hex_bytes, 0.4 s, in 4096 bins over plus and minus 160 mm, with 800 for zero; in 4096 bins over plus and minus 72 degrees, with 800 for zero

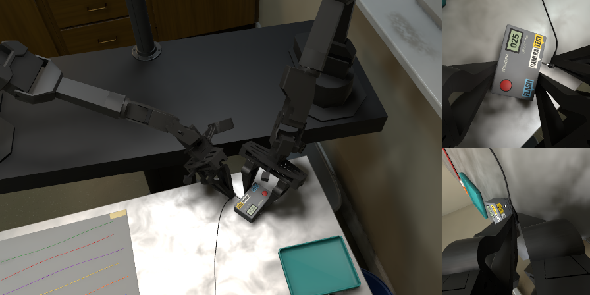R -9 842 476, 61 64 -47, -48 77 43, 6. L 52 847 463, -34 84 -42, -78 0 62, 49. Camera 861, -3 81 58, 100 3 0

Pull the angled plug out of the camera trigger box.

7F87E98048007E37F8FB48018008007FD7FC80153C
